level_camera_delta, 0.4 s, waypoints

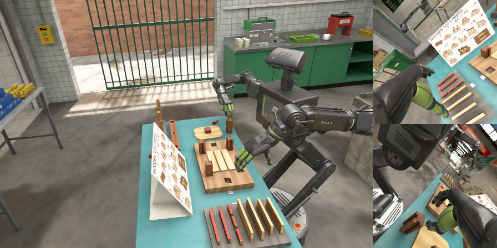R 227 758 1428, 2 97 -25, 29 -25 -92, 46, tips 15 16 124, 24 77 125, 6 77 126, -10 40 66, -22 39 60. L 212 589 719, 0 100 0, 100 0 2, 96, tips 15 12 123, 21 -106 124, 4 -106 125, -13 -107 122, -28 -104 102. Base. Camera 903, -3 49 87, 100 6 0

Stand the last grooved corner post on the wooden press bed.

R511517515500498494499t500500500i500501500m500500500r500500499l501500499 L500500500501499500500 B500500500
